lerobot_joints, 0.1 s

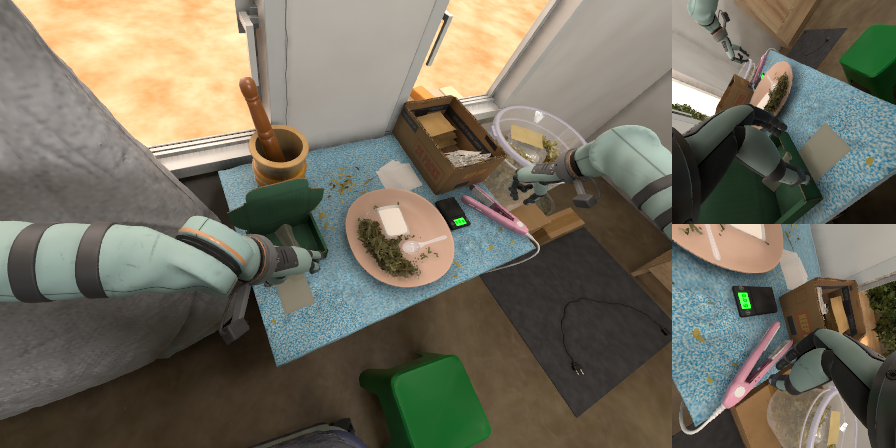R joints 33 85 -5 72 107 -74 -22, 572 -606 90, -17 -35 -92, 83 45 -32, 3, tips 13 28 104, 13 51 105, 6 37 63. L joints 102 43 -85 113 67 -53 36, 504 -64 73, 13 1 -99, -16 99 -1, 64, tips 13 -1 105, 18 -78 106, 3 -78 106. Torso joints 7. Base. Head -17 30. Camera 341 -29 535, 46 -26 -85, -25 -96 15
{"right_j1.pos": 32.9, "right_j2.pos": 84.6, "right_j3.pos": -4.5, "right_j4.pos": 72.1, "right_j5.pos": 106.7, "right_j6.pos": -73.9, "right_j7.pos": -22.5, "right_grip.pos": 4, "right_thumb_x.pos": 12.6, "right_thumb_y.pos": 28.0, "right_thumb_z.pos": 104.4, "right_index_x.pos": 13.3, "right_index_y.pos": 50.8, "right_index_z.pos": 105.5, "right_middle_x.pos": 5.6, "right_middle_y.pos": 36.8, "right_middle_z.pos": 62.7, "left_j1.pos": 102.2, "left_j2.pos": 42.5, "left_j3.pos": -84.8, "left_j4.pos": 112.9, "left_j5.pos": 66.6, "left_j6.pos": -52.9, "left_j7.pos": 35.9, "left_grip.pos": 80, "left_thumb_x.pos": 12.6, "left_thumb_y.pos": -1.2, "left_thumb_z.pos": 104.6, "left_index_x.pos": 17.7, "left_index_y.pos": -77.8, "left_index_z.pos": 105.6, "left_middle_x.pos": 3.3, "left_middle_y.pos": -78.1, "left_middle_z.pos": 105.8, "t1.pos": 7.4, "forward.pos": 0.0, "left.pos": 0.0, "turn_left.pos": 0.0, "pan.pos": -17.3, "tilt.pos": 29.8}

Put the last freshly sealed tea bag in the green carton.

{"right_j1.pos": 32.9, "right_j2.pos": 84.6, "right_j3.pos": -4.6, "right_j4.pos": 72.0, "right_j5.pos": 106.7, "right_j6.pos": -73.9, "right_j7.pos": -22.5, "right_grip.pos": 4, "right_thumb_x.pos": 12.4, "right_thumb_y.pos": 27.9, "right_thumb_z.pos": 104.5, "right_index_x.pos": 12.7, "right_index_y.pos": 51.0, "right_index_z.pos": 106.0, "right_middle_x.pos": 5.6, "right_middle_y.pos": 36.8, "right_middle_z.pos": 62.8, "left_j1.pos": 101.3, "left_j2.pos": 45.0, "left_j3.pos": -85.8, "left_j4.pos": 113.0, "left_j5.pos": 73.4, "left_j6.pos": -48.3, "left_j7.pos": 30.6, "left_grip.pos": 83, "left_thumb_x.pos": 12.7, "left_thumb_y.pos": 0.7, "left_thumb_z.pos": 104.5, "left_index_x.pos": 17.7, "left_index_y.pos": -78.8, "left_index_z.pos": 105.5, "left_middle_x.pos": 3.3, "left_middle_y.pos": -79.5, "left_middle_z.pos": 105.7, "t1.pos": 7.4, "forward.pos": 0.1, "left.pos": 0.0, "turn_left.pos": 0.0, "pan.pos": -17.2, "tilt.pos": 29.8}
